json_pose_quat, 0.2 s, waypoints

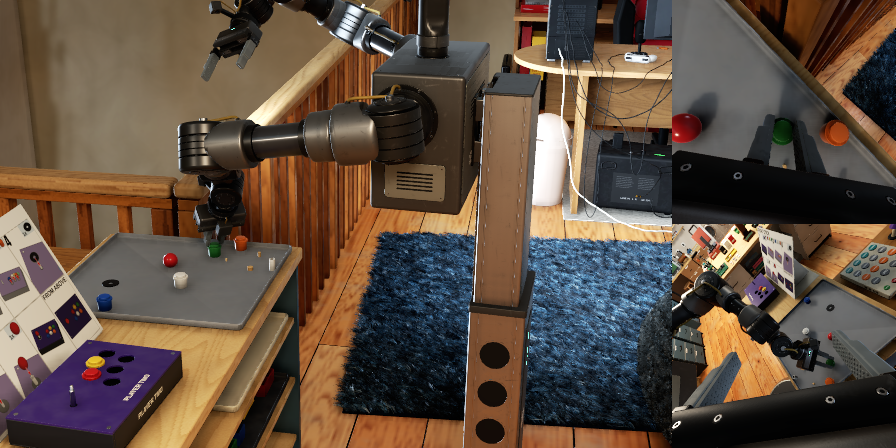R 569 -179 1298, 8 82 -57, 87 -33 -36, 110. L 578 -95 906, 37 -44 -82, -77 -64 0, 23. Camera -294 1952 1784, 25 -90 -36, -96 -27 0
{"right": {"position": [0.569, -0.179, 1.298], "rotation": [0.381, -0.772, -0.433, -0.267], "gripper": 0.110}, "left": {"position": [0.578, -0.095, 0.906], "rotation": [0.128, 0.864, -0.402, 0.275], "gripper": 0.023}}

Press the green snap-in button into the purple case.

{"right": {"position": [0.570, -0.179, 1.298]}, "left": {"position": [0.578, -0.095, 0.912], "rotation": [0.128, 0.864, -0.402, 0.276], "gripper": 0.000}}
